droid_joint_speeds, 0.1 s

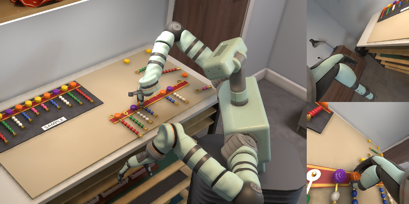R joints 130 59 -109 119 -128 121 -64, 479 -207 33, 0 0 -100, 19 -98 0, 24, tips 13 21 105, 18 57 105, 4 58 105. L joints 137 111 -95 123 115 -98 87, 476 374 181, 0 0 -100, -96 -29 0, 81, tips 13 10 103, 18 -89 104, 3 -90 105. Torso joints 132. Base. Camera 485 1325 1227, -3 -79 -61, -100 -3 9

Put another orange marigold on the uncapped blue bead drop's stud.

[0.03, 0.03, 0.00, 0.04, 0.01, 0.01, 0.00, 0.65, 0.000, 0.000, 0.000, 0.001, 0.017, 0.002, 0.000, 0.012, -0.001, 0.00, 0.00, 0.00, 0.00, 0.00, 0.00, 0.00, 0.00, 0.000, 0.000, 0.000, 0.000, 0.000, 0.000, 0.000, 0.000, 0.000, 0.000, 0.000, 0.000, 0.00]
